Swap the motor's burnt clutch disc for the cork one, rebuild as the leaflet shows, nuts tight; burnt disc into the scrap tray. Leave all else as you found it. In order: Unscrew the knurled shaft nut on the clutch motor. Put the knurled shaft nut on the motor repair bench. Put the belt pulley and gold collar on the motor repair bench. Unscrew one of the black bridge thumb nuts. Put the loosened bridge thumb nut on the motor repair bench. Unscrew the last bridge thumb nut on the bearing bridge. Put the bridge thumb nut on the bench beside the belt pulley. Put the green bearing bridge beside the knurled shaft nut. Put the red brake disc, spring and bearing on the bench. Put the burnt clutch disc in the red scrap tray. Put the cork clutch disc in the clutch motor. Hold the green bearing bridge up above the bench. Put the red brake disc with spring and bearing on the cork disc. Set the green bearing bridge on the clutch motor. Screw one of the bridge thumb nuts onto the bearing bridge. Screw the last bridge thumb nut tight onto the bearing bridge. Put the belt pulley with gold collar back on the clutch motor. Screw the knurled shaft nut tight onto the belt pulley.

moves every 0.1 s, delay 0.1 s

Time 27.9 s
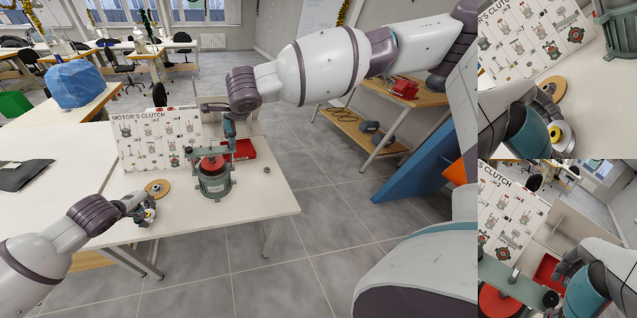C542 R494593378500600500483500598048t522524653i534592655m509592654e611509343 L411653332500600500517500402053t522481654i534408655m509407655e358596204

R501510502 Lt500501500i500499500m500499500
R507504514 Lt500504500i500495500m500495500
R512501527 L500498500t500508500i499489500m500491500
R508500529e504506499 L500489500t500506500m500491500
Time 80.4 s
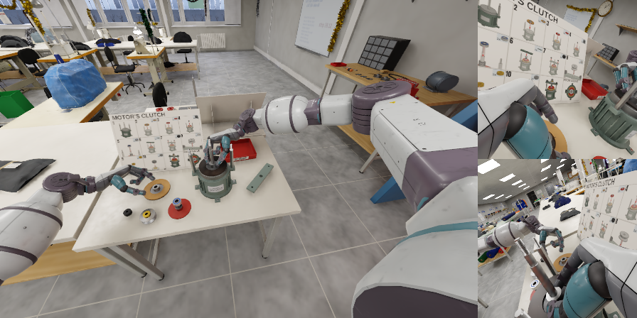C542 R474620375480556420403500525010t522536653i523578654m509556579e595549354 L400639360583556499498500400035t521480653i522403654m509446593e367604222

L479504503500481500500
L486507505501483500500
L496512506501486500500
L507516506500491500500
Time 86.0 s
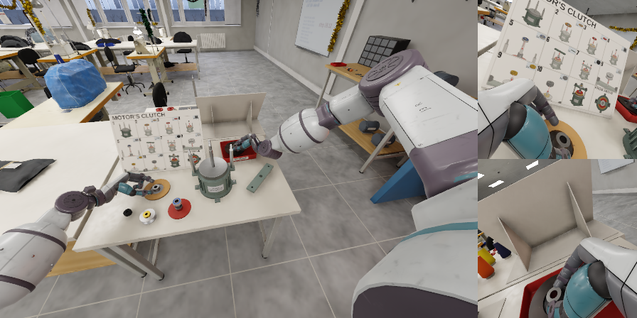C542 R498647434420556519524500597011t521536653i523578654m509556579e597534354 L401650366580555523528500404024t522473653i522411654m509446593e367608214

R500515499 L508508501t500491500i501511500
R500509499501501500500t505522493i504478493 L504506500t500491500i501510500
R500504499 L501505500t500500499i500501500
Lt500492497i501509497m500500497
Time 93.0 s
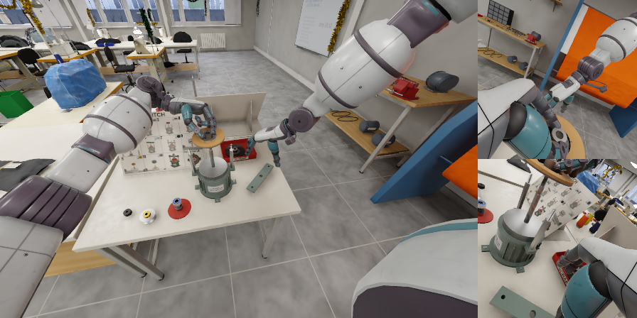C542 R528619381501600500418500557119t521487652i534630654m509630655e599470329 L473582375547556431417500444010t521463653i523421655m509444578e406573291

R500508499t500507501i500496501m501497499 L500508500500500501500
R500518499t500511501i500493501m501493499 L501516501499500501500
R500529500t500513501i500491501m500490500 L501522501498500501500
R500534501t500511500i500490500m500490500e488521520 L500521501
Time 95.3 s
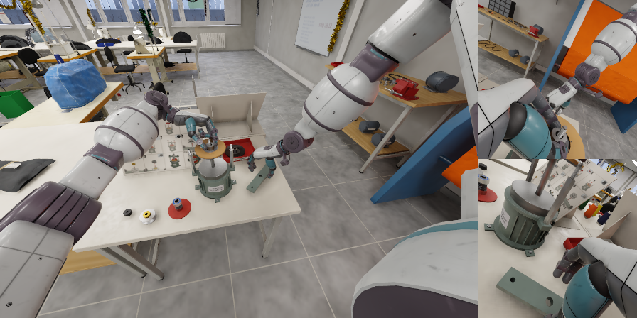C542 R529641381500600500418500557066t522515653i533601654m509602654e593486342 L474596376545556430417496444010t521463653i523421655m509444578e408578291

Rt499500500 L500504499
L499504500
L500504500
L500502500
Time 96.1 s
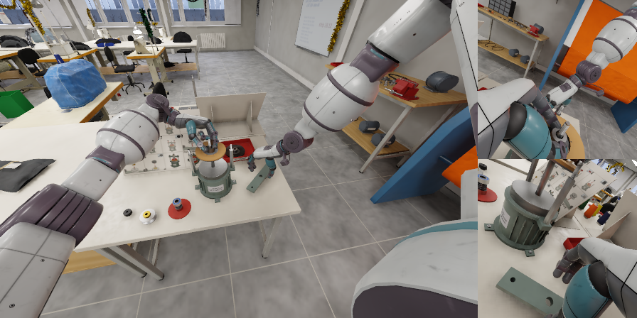C542 R528641381500600500418500557066t521515653i533601654m509602654e593486342 L474599375545556430417496444010t522463653i523421655m509444578e409579290

R502512499500501500500t500507500i500493500m500493500 L500517500e502504500
R502516499t500510500i500490500m500490500 L501522500499500500500e503506500
R501515500t500511500i500489500m500489500 L500522500t505479494e504507500
R500513499t500510500i500489500m500489500 L500523499e505509499
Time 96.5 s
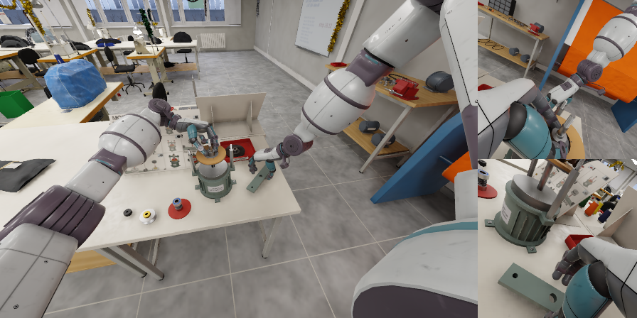C542 R529646381500600500418501558050t521522653i533593654m509593654e591490344 L474606375545555430417496444010t521463653i523421655m509444578e410581290

R500508499t500510500i500496500m500495500 L501522500e506507500
R500504499t500498500i500501500m500499500 L500522500e506507500
Rt501506498i500497499m500497498 L500522499e506507500
Rt502514496i499491498m500492497 L500519499e505506500
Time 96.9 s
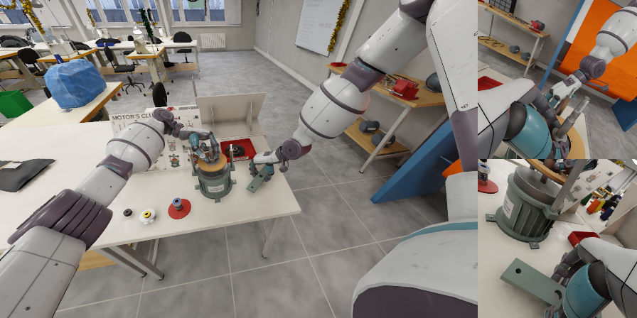C542 R529649381500600500418500558040t521528654i534588655m509588655e590491345 L474614375545555430417496444010t522463653i523422655m509444578e412584290

Rt502522494i499488497m499489496 L500514499e503505500
Ri499489498 L500508499e502503500
Rt502522495i499489498m499489497 Le501501500
hold
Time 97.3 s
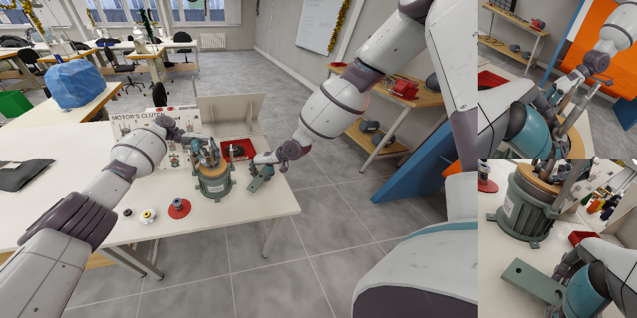C542 R529650381500600500418500558036t521530653i534586654m509587654e590492346 L474620376545555430417497444010t523464653i523422655m509444578e414586290

hold
hold
R500489500 Lt502484496i502516495
R500479500 L501501499t501495499i501506499
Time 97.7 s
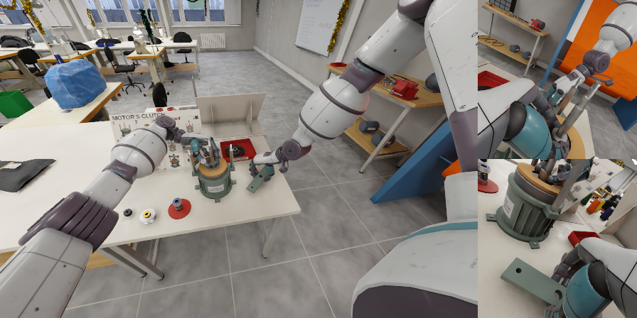C542 R529650381500600500418500558036t521529653i534586654m509586654e590492346 L474621376545555430417497444010t523464653i523422655m509444578e414586290

R500470501 L501501499500500500500t499500500i500499500
R500467499500501500500 L500501499t500501500
R502460500500502500500 Li500499500
R503455499500503500500 L500499500t500501500
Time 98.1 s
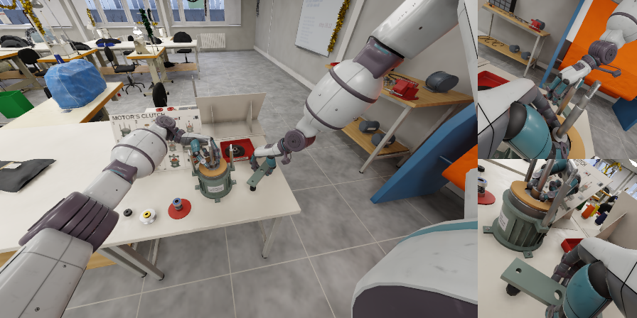C542 R530635381500600500419500559036t521529653i534586654m509586654e594480338 L474621375545555430417497444013t523465653i523420655m509444578e414586290

R505450499500503500500 L496493506t500503500i500497500
R507449497499503500500 L492486512t500507500i499493500m500501504
R509448498499504500500 L489481517t499510500i498488500m500502509
R509450498500504500500 L488481518t499511500i498488500m500502509e517469520
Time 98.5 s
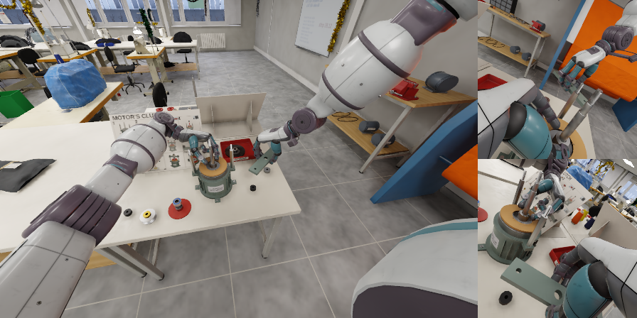C542 R532614380500600500422500563036t521529653i534586654m509586654e602466324 L471616380546555430417497444022t522472653i522413655m509445583e418580294

R508456498500503500500 L485483516t499509500i499491500m500500509e517466520
R507463498499502500500 L481486514e521466519
R507466499499502500500 L479489511m500500504e532466520
R509461499500503500500 L472495503501501500500m500500502e527474515
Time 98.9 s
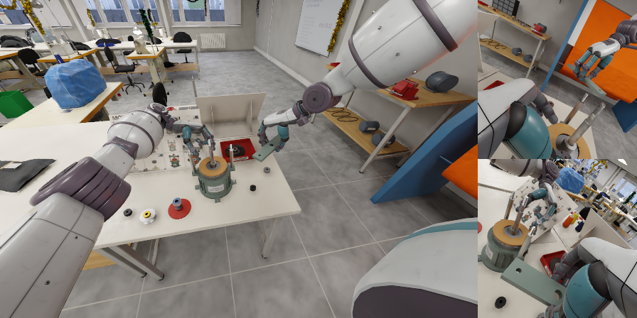C542 R536597379499600500425500566036t521529653i534586654m509586654e611458311 L463609386546555430417497444035t521480653i521404655m509446592e428566302

R510456498500504500500 L463503493501501500500e505489504
R509459496 L458515483e468510487
R505466497500502499500e519496475 L460522477
R502481499e512499486 L464529472500500499500
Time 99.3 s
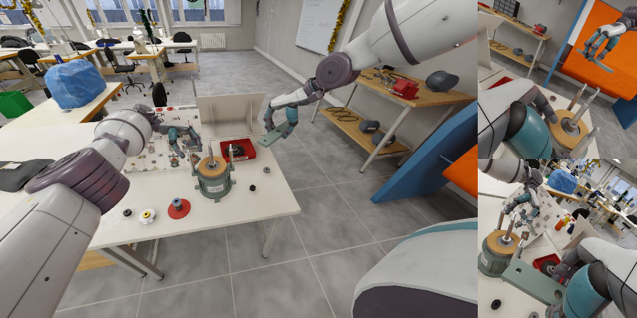C542 R539580378499600500428499569036t521529653i534586654m509586654e619454298 L447614381545556430417497444035t521481653i521404655m509446593e418567299

R501493501e503499495 L469531471
Re500499500 L473532470501500499500
L477533468
L480534466
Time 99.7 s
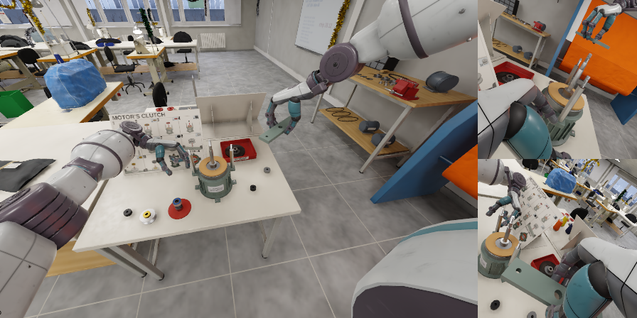C542 R540579378500600500428500570036t521529653i534586654m509586654e620454296 L435628367545556431417499445035t521481653i521404655m509446593e399578284

L484535465
L492532469
L500529473500500499500
L506523479
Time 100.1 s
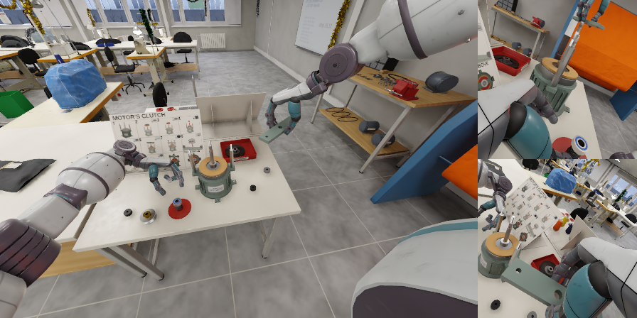C542 R540579378500600500428500570036t521529653i534586654m509586654e620454296 L432642354546556431417500445035t521481653i521404655m509446593e389589272

L508517484e490511484
L506509491e493503491
Le497501496
hold
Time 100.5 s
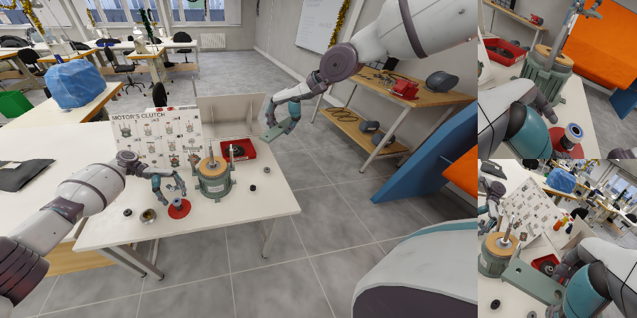C542 R540579378500600500428500570036t521529653i534586654m509586654e620454296 L434646350546556431417500445035t521481653i521404655m509446593e386591267

hold
L503504494t500498500i500502500
L507508489501499500500t500495500i500506500
L509511486t500491500i501509500
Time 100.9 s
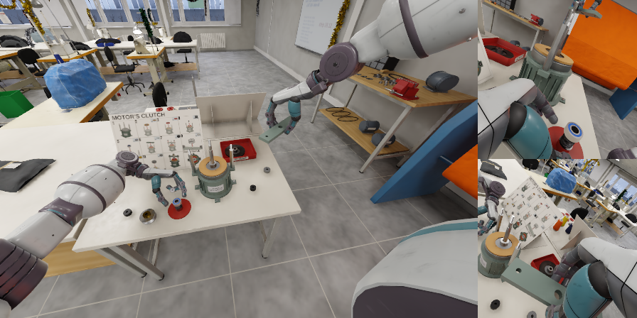C542 R540579378500600500428500570036t521529653i534586654m509586654e620454296 L435648347546556431417500444033t521479653i521406655m509446593e385593264

L507510488t500489500i501510500
L505510491t500489500i501511500
L503508496t500490500i501511500
Rt501521495i499488497 L502506499t500490500i501506500
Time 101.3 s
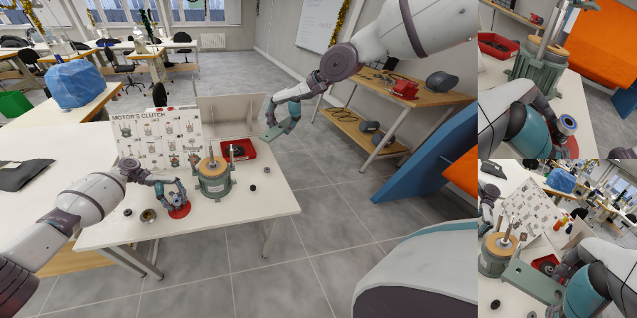C542 R540579378500600500428500570036t521529653i534586654m509586654e620454296 L438652344547556432417500444014t522466653i523419655m509446593e384596261

L500504500t500498500i500502500
L500503499t499494497i502509497m500500499
Lt499486495i503518494m500501496
Lt500479493i504524492
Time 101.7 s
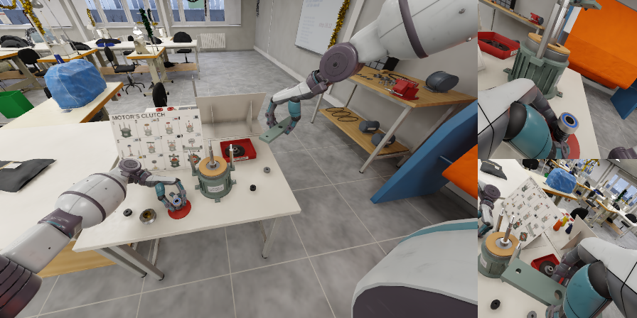C542 R540579378500600500428500570036t521529653i534586654m509586654e620454296 L438653344547556432417500444011t524464653i524421655m509446592e384596261

L500502499t499480494i503522493m500500496
Lt499479494i503523493m500500496
Lm500500496
Lm500500496
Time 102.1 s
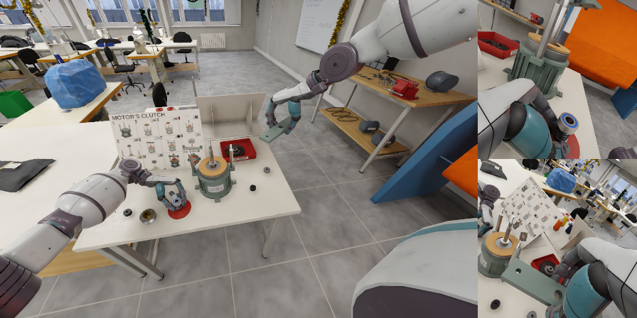C542 R540579378500600500428500570036t521529653i534586654m509586654e620454296 L438653344547556432417500444009t524464653i523422655m509446586e384596261

hold
Li504522492m500500496
hold
Lm500500497
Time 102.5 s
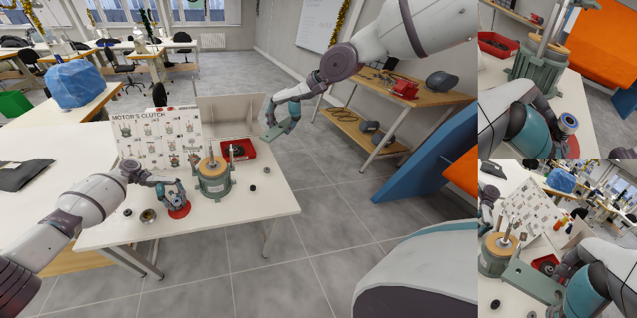C542 R540579378500600500428500570036t521529653i534586654m509586654e620454296 L438653344547556432417500444009t524464653i524422655m509446581e384596261

Lm500499498
L500501499
L500498499499500502500
L500494499497500504500
L500491500498500504500
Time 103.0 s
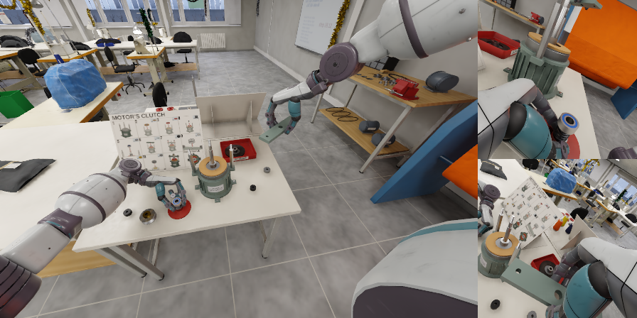C542 R540579378500600500428500570036t521529653i534586654m509586654e620454296 L438652343546556431417498444010t522464653i524422655m509445579e383595261

L500491501
L500495500500500500500
L500497500
hold
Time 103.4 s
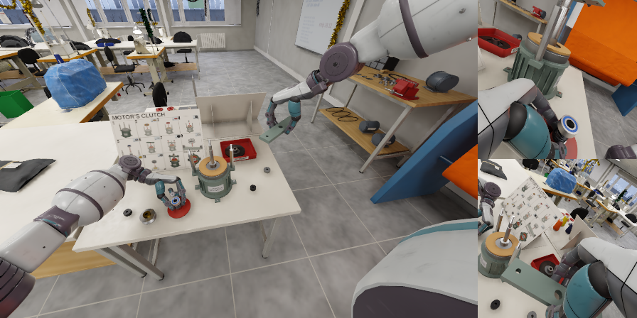C542 R540579378500600500428500570036t521529653i534586654m509586654e620454296 L438650343544556430418495444010t519464653i524422655m509445579e382594261

Lt505479493m500499499
L500497500
L500488500e495492500
L500477500e492488499
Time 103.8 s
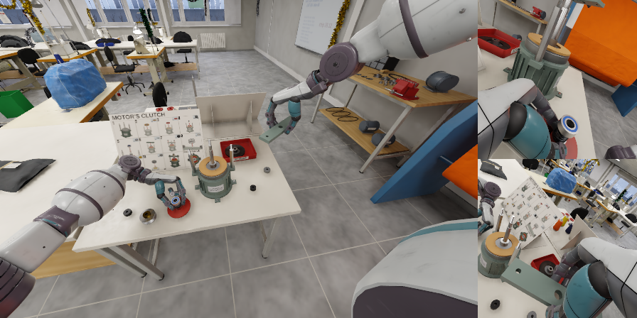C542 R540579378500600500428500570036t521529653i534586654m509586654e620454296 L438650343544556430418495444010t520464652i524422655m509444579e382594261

L500466501e490486498
L502460501t505479494e489486498
L504453503500500499500e489483500
L506449505e492481503
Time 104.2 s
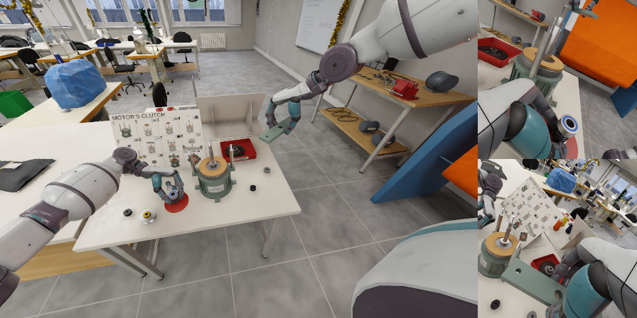C542 R540579378500600500428500570036t521529653i534586654m509586654e620454296 L438635344544556430417495444010t520464652i524422655m509444579e377587260

L509447509e496480508
L512448511500500499500e499480510
L515451512t506478494e502482514
L516451515501500499500e504481516
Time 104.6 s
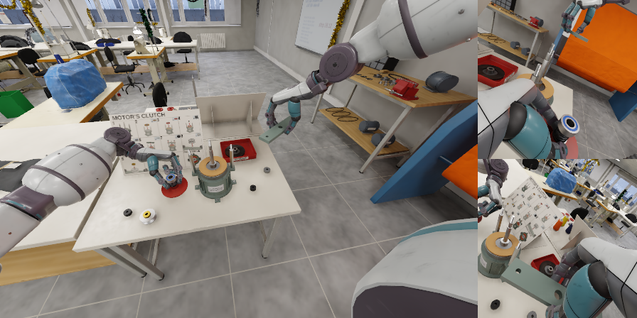C542 R540579378500600500428500570036t521529653i534586654m509586654e620454296 L442616347545556430417496444010t521464653i524422655m509444579e376580262

L519453517501500499500e508481519
L521453519500500498500e511480521
L524457520e515480524
L525460522500500499500e518480525
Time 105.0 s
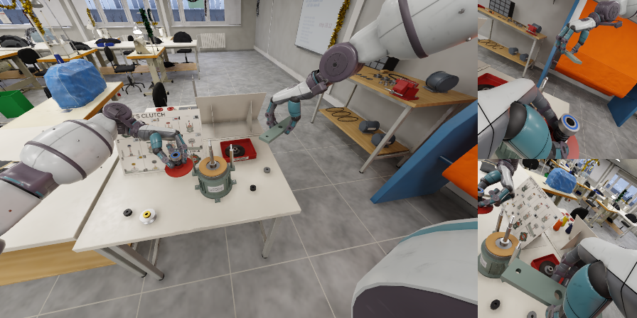C542 R540579378500600500428500570036t521529653i534586654m509586654e620454296 L451593356545556431417498444010t523464653i524422655m509444579e381570272

L528461525e522480527
L530465527501500499500e526481528
R500499499500500501500 L532471528e530483529
L532479528e532485528
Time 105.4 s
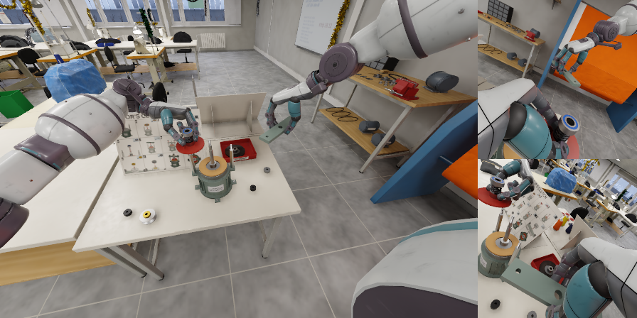C542 R540579378500600500428500570036t521529653i534586654m509586654e620454296 L463578367546556431417499444010t523464653i524422655m509444579e392562285

L527497523e529494522
L520511517501500499500e523501515
L510520509
L503521503
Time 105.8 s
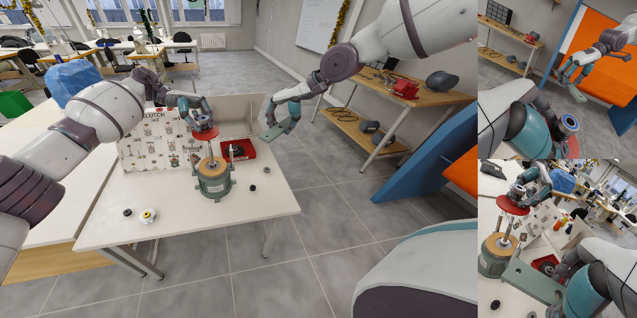C542 R540579378499600500428499570036t521529653i534586654m509586654e620454296 L473578376546556431417500445010t523464653i524422655m509444579e402561292

L499513500
hold
hold
hold
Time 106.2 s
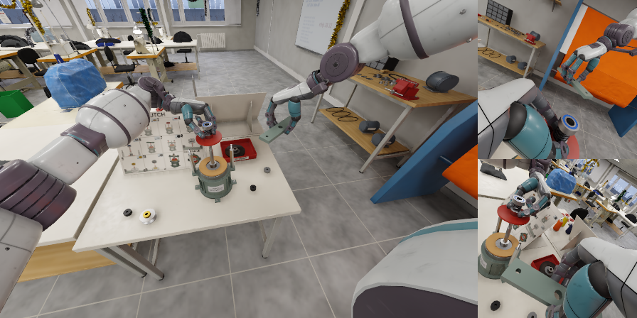C542 R540579378499600500428499570036t521529653i534586654m509586654e621454296 L474583376546556431417500444010t523464653i524422655m509444579e402563291

hold
hold
R500499500 L499507500499500500500
L499516500
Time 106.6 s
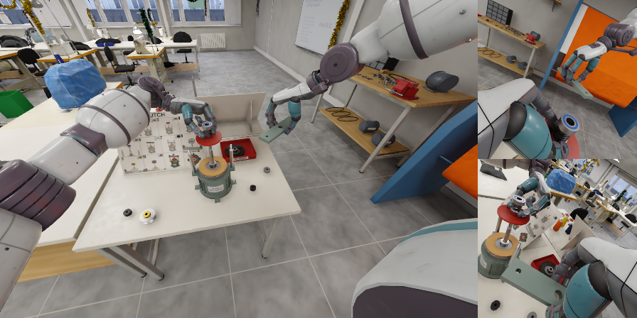C542 R540579378499600500428499570036t521529653i534586654m509586654e621454296 L474583376546556431417500444010t523464653i524422655m509444579e402563291

L499521500499500500500
L499520500
L500519500499500501500e503505500
L500517500e503504501
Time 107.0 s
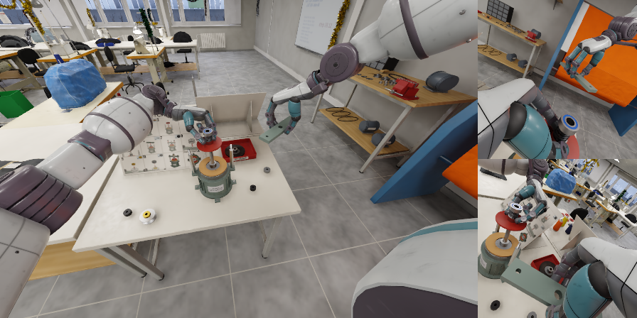C542 R540579378499600500428499570036t521529653i534586654m509586654e621454296 L473591376546555430417499444010t523464653i524422655m509444579e404567291

L500509500e502503500
Le501502500
L500498500500500500500
hold
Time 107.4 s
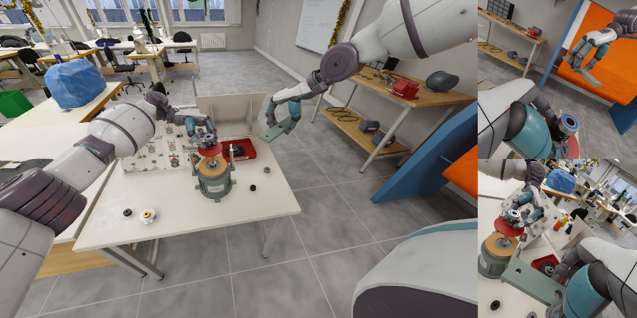C542 R540579378499600500428499570036t521529653i534586654m509586654e621454296 L473596376546555430417498444010t523464653i524422655m509444579e405569291

hold
L501500499
L501502499
L501503499
Rt502521495i498487497m500490497 L500503500
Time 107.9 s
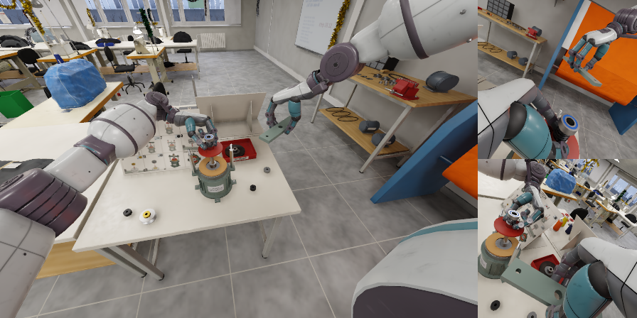C542 R540579378499600500428499570036t521529653i534586654m509586654e621454296 L474596376546555430417498444010t523464653i524422655m509444579e405569291

L500503500
L500504500
hold
hold
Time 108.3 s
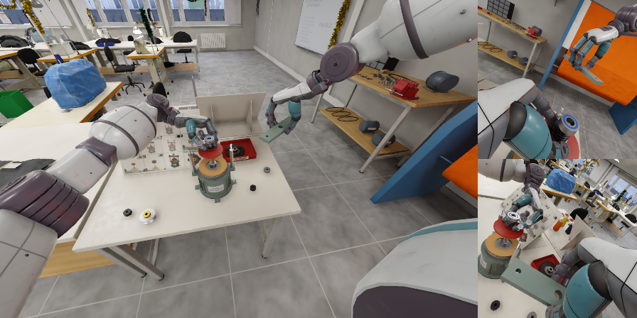C542 R540579378499600500428499570036t521529653i533586654m509586654e621454296 L474598376546555430417498444010t523464653i524422655m509444579e405570291

hold
hold
L500507499499500500500
L500515499
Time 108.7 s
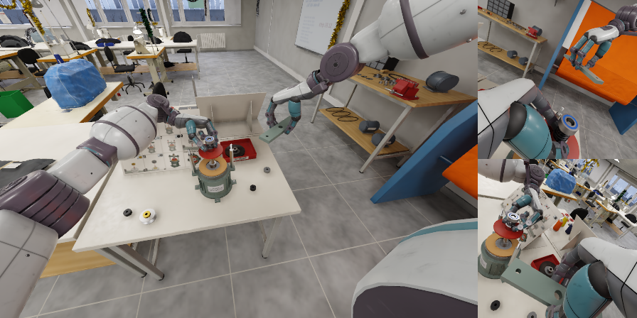C542 R540579378499600500428499570036t521529653i533586654m509586654e621454296 L474598376546555430417498444010t523464653i524422655m509444579e405570291

L501521499e504507500
L501521500500500501500
L500521499499500501500
L500521499499500501500
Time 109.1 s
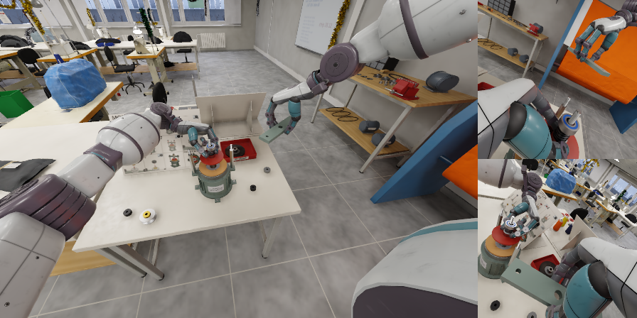C542 R540579378499600500428499570036t521529653i533586654m509586654e621454296 L474607376546554429417497444010t523464653i524422655m509444579e407573291

L500518499
L501514499
L501507499
hold
